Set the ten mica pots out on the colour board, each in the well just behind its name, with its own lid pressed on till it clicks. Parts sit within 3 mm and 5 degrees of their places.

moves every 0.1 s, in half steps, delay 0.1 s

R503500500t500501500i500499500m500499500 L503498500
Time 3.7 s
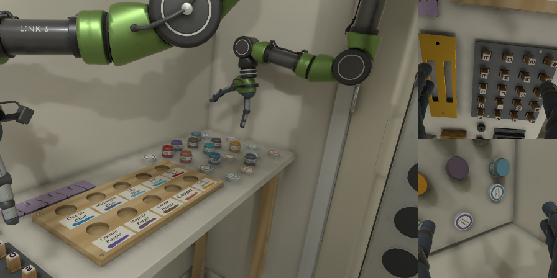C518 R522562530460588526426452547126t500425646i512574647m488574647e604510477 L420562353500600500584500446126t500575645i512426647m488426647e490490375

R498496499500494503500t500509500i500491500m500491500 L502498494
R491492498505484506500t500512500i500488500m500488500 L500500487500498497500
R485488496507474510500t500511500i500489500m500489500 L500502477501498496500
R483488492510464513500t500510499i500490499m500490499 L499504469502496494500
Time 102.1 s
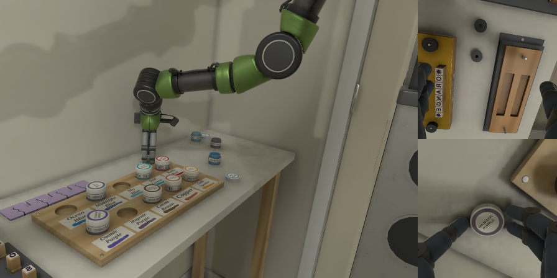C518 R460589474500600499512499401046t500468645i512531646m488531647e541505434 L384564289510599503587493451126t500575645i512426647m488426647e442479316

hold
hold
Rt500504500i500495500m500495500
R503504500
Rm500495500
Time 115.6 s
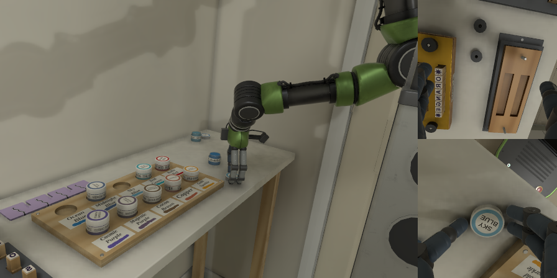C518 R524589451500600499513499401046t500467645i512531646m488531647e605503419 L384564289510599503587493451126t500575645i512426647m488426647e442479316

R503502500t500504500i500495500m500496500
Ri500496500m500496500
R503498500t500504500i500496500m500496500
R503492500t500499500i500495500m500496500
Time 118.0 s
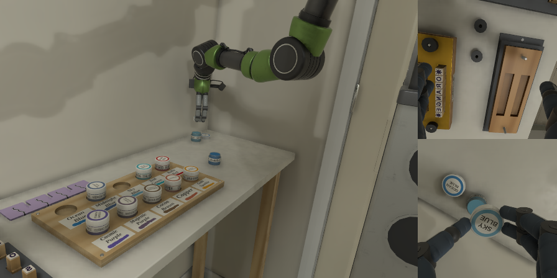C518 R495569528501600498513498401034t500472645i512523646m488524646e554507445 L384564289510599503587493451126t500575645i512426647m488426647e442479316

hold
hold
R503500500
R501500498500502500500
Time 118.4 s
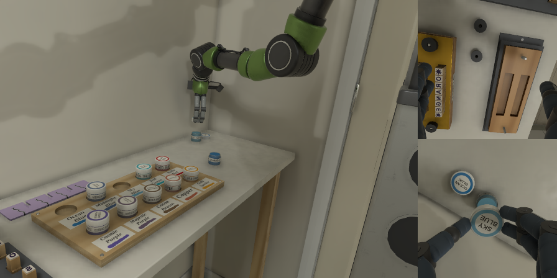C518 R494570531500600498513498401034t500472645i512523646m488524646e551506448 L384564289510599503587493451126t500575645i512426647m488426647e442479316

hold
R503500500
R503504500
R504526501
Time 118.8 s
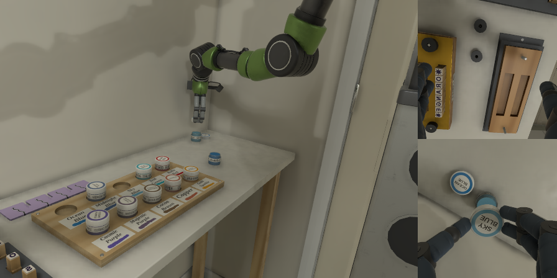C518 R494570531501600498512498401034t500472645i512523646m488524646e551505448 L384564289510599503587493451126t500575645i512426647m488426647e442479316

R503550500
R503560500
R503556500
R502544501
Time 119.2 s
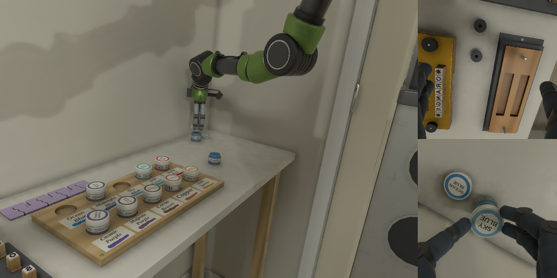C518 R494578531501600498512498401034t500472645i512523646m488524646e551505449 L384564289510599503587493451126t500575645i512426647m488426647e442479316

R503532500
R503518500
hold
R503504500
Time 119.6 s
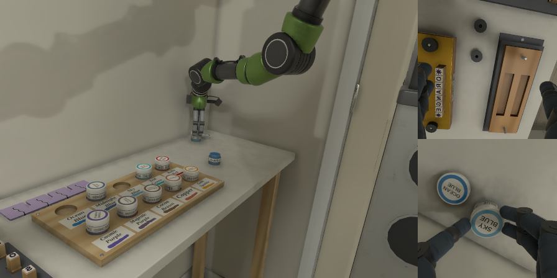C518 R494583531500600498512498401034t500472644i512523646m488524646e550505450 L384564289510599503587493451126t500575645i512426647m488426647e442479316

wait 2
R503506500t500513497i500488497m500488497
R504510501t500526490i500478492m500478492
R504514501t500539480i500468485m500468485
R503520500t500539480i500467485m500467485
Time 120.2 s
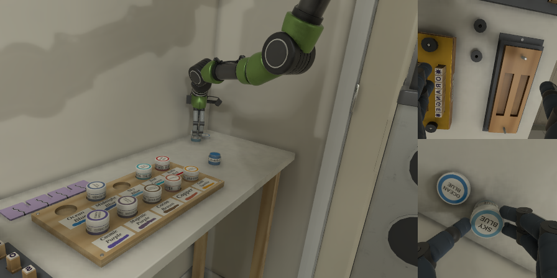C518 R494583531500600498512498401034t500472644i512523646m488523646e550505450 L384564289510599503587493451126t500575645i512426647m488426647e442479316

R504522498i500467485
R504526498m500466485
hold
Rt500538480i500468486m500468486
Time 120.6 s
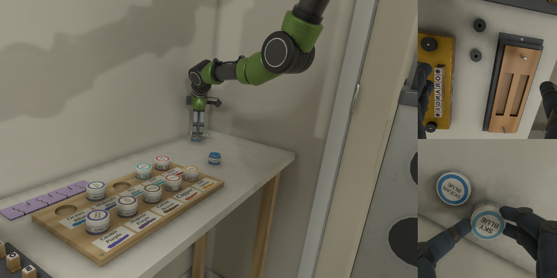C518 R494584531500600499512499401031t500474643i512522646m488523646e549504451 L385564289510599503587493451126t500575645i512426647m488426647e442479316

hold
hold
R504510498t500533485i500471489m500471489
R504496498t500529488i500475491m500475491
R504474498t500526490i500477492m500477492
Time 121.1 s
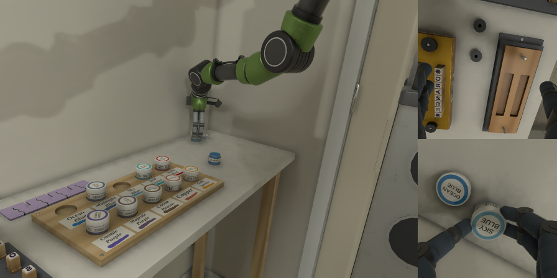C518 R494584531500600498512498401031t500475643i512523646m488524646e549504452 L385564289510599503587493451126t500575645i512426647m488426647e442479316

R502450494t500524492i500479493m500479493
R493428470t500522492i500480493m500479493
R482422441t500521493i500481494m500480494
R471442407i500482494m500481494
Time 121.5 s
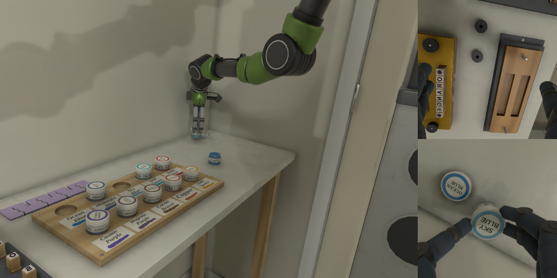C518 R493578530501600498512498401032t500474644i512523646m488524646e551505449 L384564289510599503587493451126t500575645i512426647m488426647e442479316

R459466386t500520493m500482494
R453490374i500483494
R452498372t500520494
R452500372
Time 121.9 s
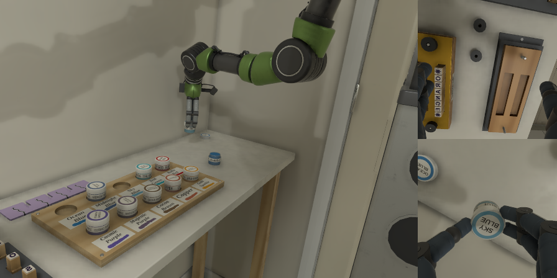C518 R487570512500600499512499401033t500474644i512523646m488524646e555508439 L385564289510599503587493451126t500575645i512426647m488426647e442479316

R453500371
R453500371
R454500369
R453500371
